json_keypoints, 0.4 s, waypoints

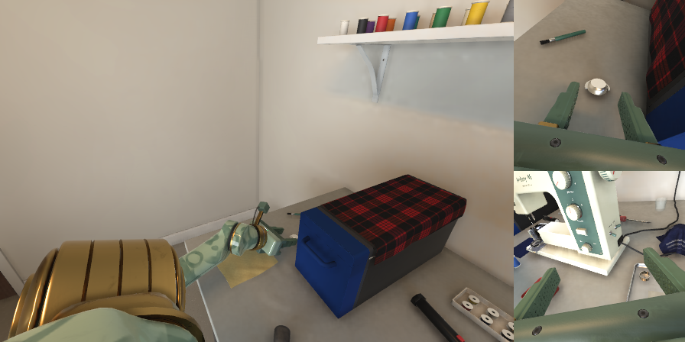R 296 -452 157, 79 55 -26, 57 -82 0, 106. L 479 526 42, 87 14 -47, 16 -99 0, 50. Base. Head 63 27. Camera 145 81 555, 41 79 -46, 89 -46 0
{"right": {"points": [200.4, -517.8, 188.0, 259.7, -400.1, 156.9, 331.5, -503.1, 157.3]}, "left": {"points": [374.2, 509.2, 98.7, 484.3, 491.7, 42.1, 472.9, 560.8, 41.9]}, "base": [0.0, 0.0, 0.000], "head": [1.094, 0.476]}

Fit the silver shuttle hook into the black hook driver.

{"right": {"points": [200.5, -517.7, 188.0, 259.8, -400.0, 156.9, 331.6, -502.9, 157.3]}, "left": {"points": [410.4, 512.4, 72.1, 520.8, 497.2, 15.5, 508.0, 566.0, 15.3]}, "base": [0.0, -0.1, 0.000]}
